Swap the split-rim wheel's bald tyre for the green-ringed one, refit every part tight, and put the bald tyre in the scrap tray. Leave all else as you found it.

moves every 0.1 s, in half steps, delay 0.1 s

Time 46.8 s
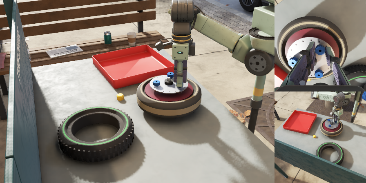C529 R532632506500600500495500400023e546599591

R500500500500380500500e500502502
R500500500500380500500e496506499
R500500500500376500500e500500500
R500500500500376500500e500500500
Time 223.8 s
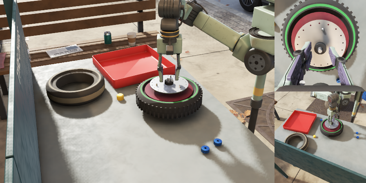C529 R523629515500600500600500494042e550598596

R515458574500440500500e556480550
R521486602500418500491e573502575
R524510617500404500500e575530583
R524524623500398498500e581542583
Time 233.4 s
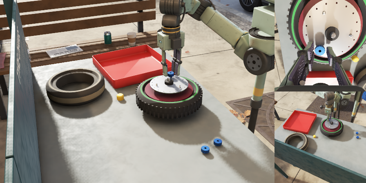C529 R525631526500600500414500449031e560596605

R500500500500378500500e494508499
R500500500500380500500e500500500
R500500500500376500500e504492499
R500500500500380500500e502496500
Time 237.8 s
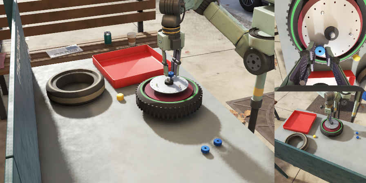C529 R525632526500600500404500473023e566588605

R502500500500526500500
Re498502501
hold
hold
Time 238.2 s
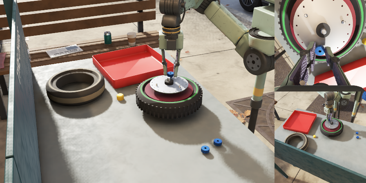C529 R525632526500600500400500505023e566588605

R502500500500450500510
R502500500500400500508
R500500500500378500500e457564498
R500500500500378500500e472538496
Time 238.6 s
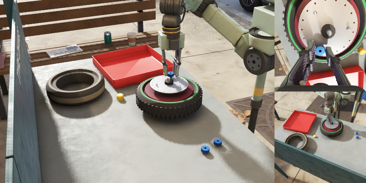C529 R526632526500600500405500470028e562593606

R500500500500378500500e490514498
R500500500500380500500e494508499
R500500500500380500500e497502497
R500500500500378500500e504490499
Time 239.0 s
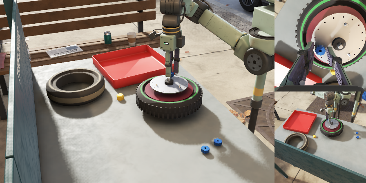C529 R526631526500600500463500407031e559599605

R500500500500378500500e504492499
R500500500500378500500e498504500
R500500500500378500500e498502500
R500500500500378500500e500498500
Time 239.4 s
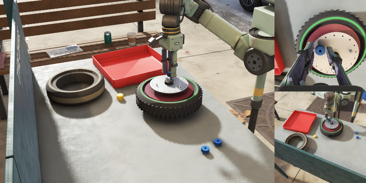C529 R526632526501600500550500414031e559598605

R500500500500380500500e498504501
R500500500500376500500e500504502
R500500500500380500500e504496501
R500500500500380500500e506492501
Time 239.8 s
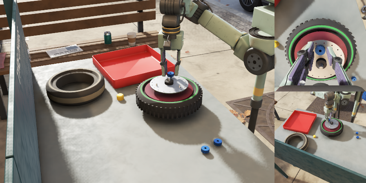C529 R526632526500600500599500486031e558599605

R500500500498378500500e500502502
R500500500498378500500e498506501
R500500500500380500500e500500500
R500500500500380500500e499502498
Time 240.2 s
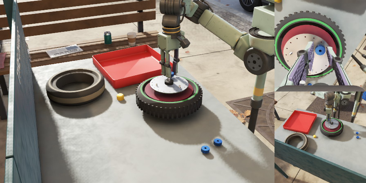C529 R526631526500600500580500560031e559599605

R500500500500378500500e500500500
R500502500500380500500e502498500
R500502500500376500500e504494501
R500502500500396500486e498504500
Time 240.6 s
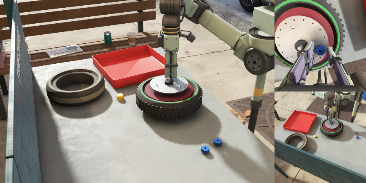C529 R526631526500600500504500600031e559599605

R500500500500478500500
R500500500500568500500e526458502
R500498500500614500500
R500498500500622500500e531454497
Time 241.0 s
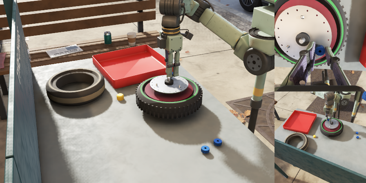C529 R525632526500600500474500597023e561595606

R500498500500620500492e513482497
R500498498500622500500e505490497
R500498498500622500500e500496498
R500498500502624500500e496504499
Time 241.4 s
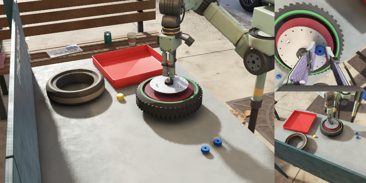C529 R526632526500600500558500581023e565589605

R500500500500622500500e498502500
R500500500500622500500e500498500
R498500500500622500500e500496498
R498500500500624500500e499500498
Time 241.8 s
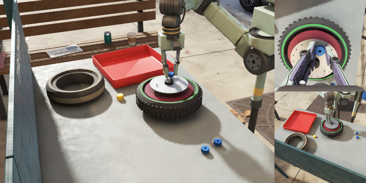C529 R526632526500600500600500505023e565589605

R498500500500622500500e496504499
R500500500500620500500e494508501
R500500500500622500500e500498498
R500500500500624500500e503494497
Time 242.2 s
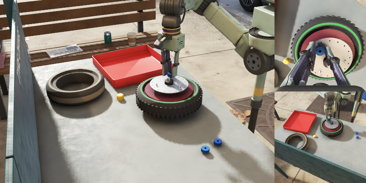C529 R526632526500600500574500433023e565590606

R500500500500622500500e500498498
R500500500500622500500e496504499
R500500500500622500500e502496499
R500500500500622500500e502496499
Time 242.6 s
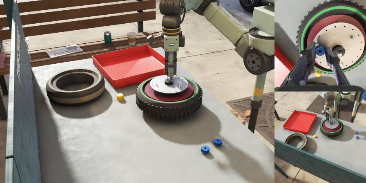C529 R526632526500600500482500402023e565589605

R500500500500622500500e498502500
R500500500500620500500e498504501
R500500500500622500500e504492499
R500500500500614500500e504496501
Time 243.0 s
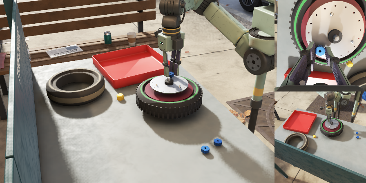C529 R525632526500600500412500452023e565589605

R500500500500572500500
R500500500500528500500
hold
hold
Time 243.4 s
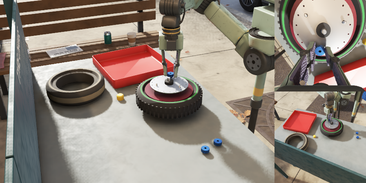C529 R525632526500600500400500504023e566588605

R502496500500450500510e479532503
R502494500500400500508
R500496500500378500500
R498500500500378500500e474536498
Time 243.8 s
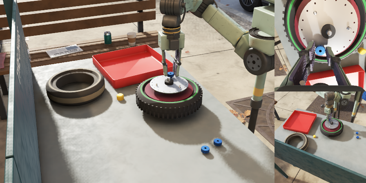C529 R526631526500600500404500471029e562593605

R500502500500378498500e488516497
R500500500500378500500e494508499
R500500500500378500500e498502500
R500500500500376500500e506490501
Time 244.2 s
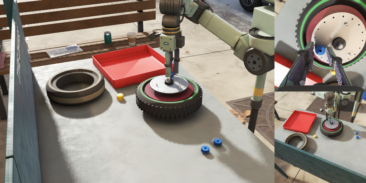C529 R525631526500600500463500407031e558599605

R502500500500378500500e504496501
R500500500500378500500e498504500
R500500500500376500500e498502500
R500500500500378500500e500500500
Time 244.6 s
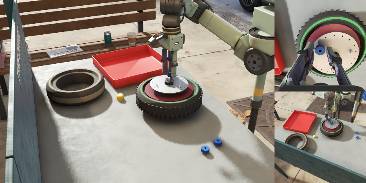C529 R526631526500600500550500413031e559599605

R500500500500378500500e504494501
R500500500500380500500e500500500
R500500500500378500500e500500500
R500500500500378500500e502498500
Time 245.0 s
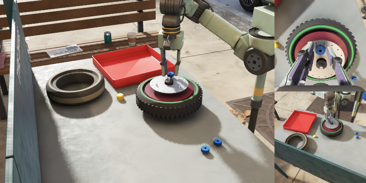C529 R526631526500600500599500485031e559598605

R500500500500380500500e498504500
R500500500500378500500e496506499
R500500500500376500500e500500500
R500500500500380498500e506490501
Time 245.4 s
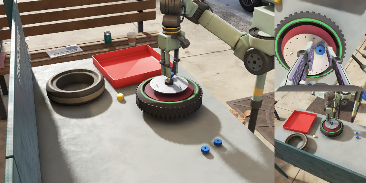C529 R526631526500600500573500568031e558599605

R500502500500380498500e500498500
R500502500500380500500e498504500
R500502500500378500500e502498500
R500500500500396500486e498504500
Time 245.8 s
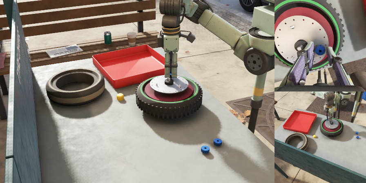C529 R526632526500600500492500600031e559599605

R500500500500478500500
R500502500500568500500e526460502
R500500500500612500500
R500500500500620500500e531454499
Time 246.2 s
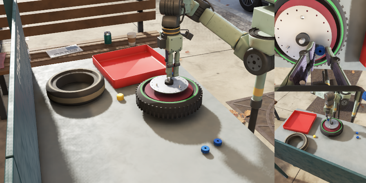C529 R525632526500600500474500597024e561595605

R500500500500620500500e513482499
R500500498500620500492e506492499
R500500498500622500500e502498500
R500500498500624500500e496506501
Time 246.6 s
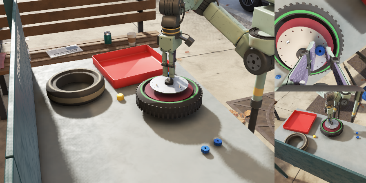C529 R526632526500600500558500582023e565589605

R500500500500622500500e498504501
R500500500500622500500e500500500
R500500500502622500500e502496499
R498500500500624500500e499500498
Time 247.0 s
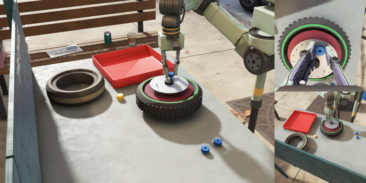C529 R526632526500600500600500505023e565589605

R498500500500622500500e496504499
R498500500500620500500e500498500
R498500500500622500500e500498498
R500500500500622500500e499500498
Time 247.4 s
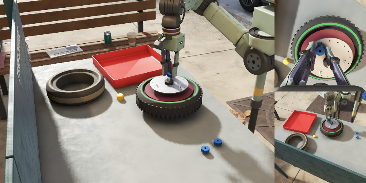C529 R526632526500600500566500425023e565589605

R500500500500622500500e498504500
R500500500500622500500e496504499
R500500500500622500500e500496498
R500500500500620500500e502496499
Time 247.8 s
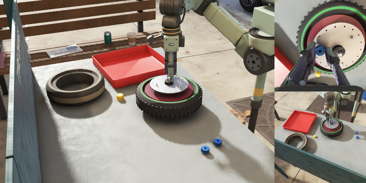C529 R526632526500600500482500402023e565590605

R500500500500622500500e498502500
R500500500500622498500e496504499
R500500500500624498500e507488497
R500500500500616500500e507490497
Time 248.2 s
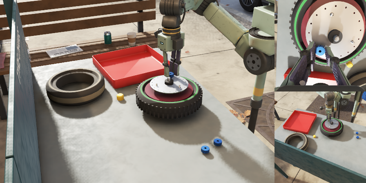C529 R525632526500600500412500452023e565589605

R500500500500574500500e498502500
hold
hold
hold
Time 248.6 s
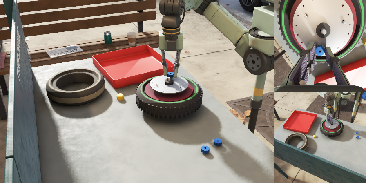C529 R525632526500600500400500505023e565589605

R500496500500450500510
R502494500500400500508
R500496500500380498500e457562498
R500500500500378500500e472540497
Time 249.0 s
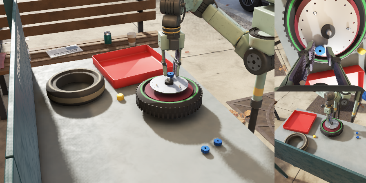C529 R526631526500600500404500471031e562593606

R500502500500378500500e494506499
R502500500500378500500e500496498
R500500500500380500500e497504497
R498500500500378500500e500500500
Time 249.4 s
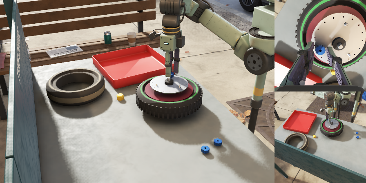C529 R526631526500600500464500407031e559598605

R500500500500378500500e500500500
R502500500500378500500e496506499
R500500500500376500500e500500500
R498500500500378500500e506492501
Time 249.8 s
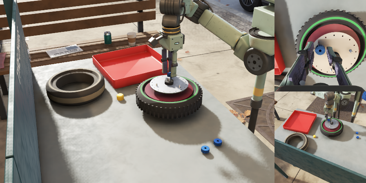C529 R526631526500600500550500413031e558599605

R500500500500380500500e504494501
R500500500500378500500e498506501
R500500500498380500500e500504502
R500500500498380500500e501500502
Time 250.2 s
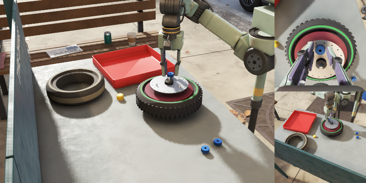C529 R526631526500600500599500486031e559598605

R500500500500380500500e498502500
R500500500500380500500e498502500
R500500500500378500500e504496501
R500500500500378500500e504494501
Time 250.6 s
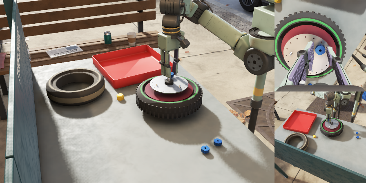C529 R526632526500600500574500568031e558599605

R500502500500378500500e498504500
R500504500500378500500e498506501
R500504500500380500500e501500502
R500502500500394500484e498502500
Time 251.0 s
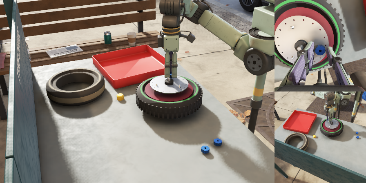C529 R526632526500600500493500600031e558599605

R500500500500478500500
R500500498500568500500
R500500500500614500500e539440501
R500500500500620500500e531452499
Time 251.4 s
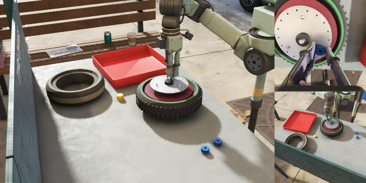C529 R525632526500600500474500597024e561596605

R500500500500622500500e515480499
R500500500500622500500e506494499
R500500500500620500500e500498498
R500500500500620500500e496506501
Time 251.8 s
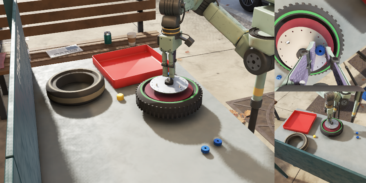C529 R526632526500600500550500587023e565589605

R500498500500622500500e498502500
R500498500500622500490e505492497
R500498500500624500500e502494499
R500498500500620500500e496504499
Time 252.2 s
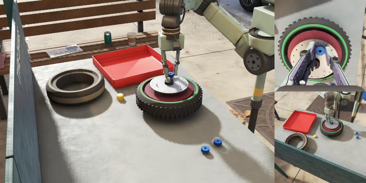C529 R526632526500600500600500504023e565589605

R500498500500622500500e499500498
R500498500500622500500e500498498
R500498500500622500500e500496498
R500498500500620500500e499498498
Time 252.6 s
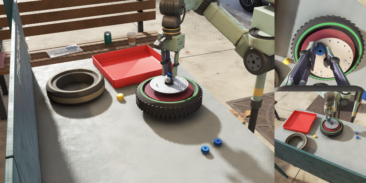C529 R526632526500600500566500425023e565589606

R500498500500622500500e496504499
R500498500500622498500e500498498
R500498500500622498500e500496498
R500498500500624500500e500498500
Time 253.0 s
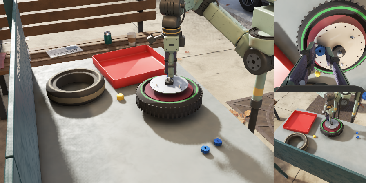C529 R526632526500600500483500401023e565589605

R500498500500622500500e498502500
R502498500500624500500e498502500
R500498500500626500500e507488497
R500498500500616498500e505490497
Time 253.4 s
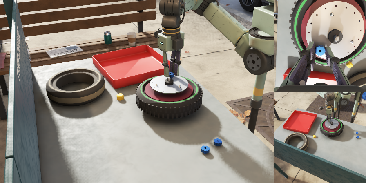C529 R525632526500600500413500451023e565590606

R500500500500578498500e499500498
hold
hold
hold
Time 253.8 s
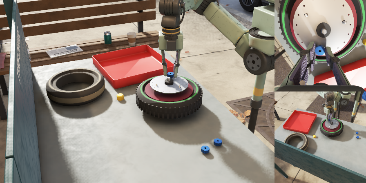C529 R525632526500600500400500504023e565589605

R500500500500502500510
hold
hold
hold
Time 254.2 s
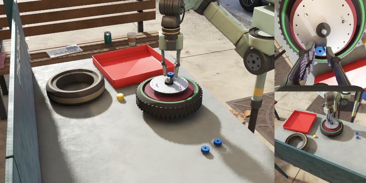C529 R525632526500600500400500505030e565589605

R500492500
R500478498
R504466491500490500500
R508462475500474500500
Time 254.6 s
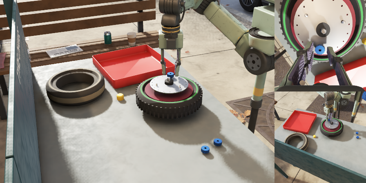C529 R525630526500600500400500505033e565588605

R512470451500450500500
R519486428500424500500e440516451
R523498413500408500500e426526437
R525502405500400500500e425526425
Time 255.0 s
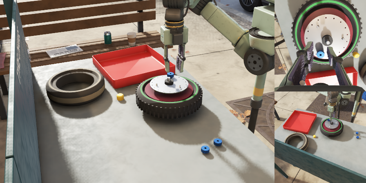C529 R528624516500600500405500469033e558588598

R526500399500396500500e428524415
R526500397498394500500e433524408
R525500401498396500500e441526404
R527502402500396500500e450526400
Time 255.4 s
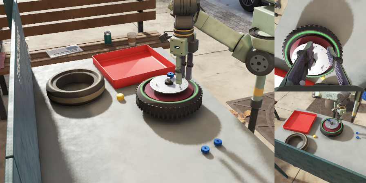C529 R533624498500600501443501418033e543593580

R527508404500398502500e469506406
R525520401498396501500e477504408
R525542403498398500500e476522412
R525572403498396500500e481526417
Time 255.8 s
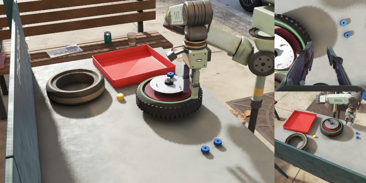C529 R539626474500600501527501404033e534596558

R524590409498402500500e483534424
R522590417498412500500
R518576434498430500500
R511556453498450500500
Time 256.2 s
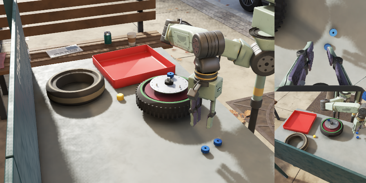C529 R545643454500600501584500446033e530603540

R506530477498474501500
hold
hold
hold
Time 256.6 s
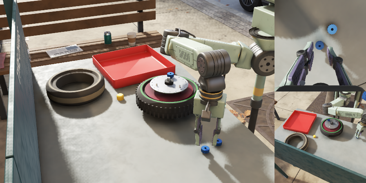C529 R547651448500600501595500468033e529608534

hold
R500510502
R500520502
R498528500
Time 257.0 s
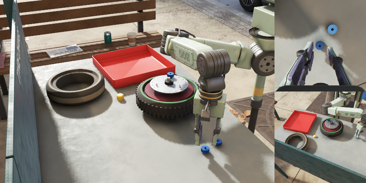C529 R546651448500600500595500468033e529609535

R498530500
R500524500
R500514500
R500506500
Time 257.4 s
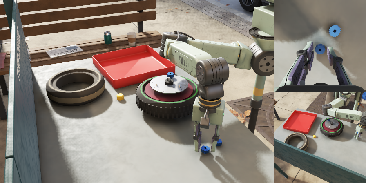C529 R546657448500600500595500467033e529611535

hold
hold
R500500500500500500467
hold
hold
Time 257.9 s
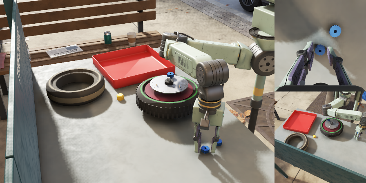C529 R546658448500600500595500467033e528612535

hold
hold
hold
hold
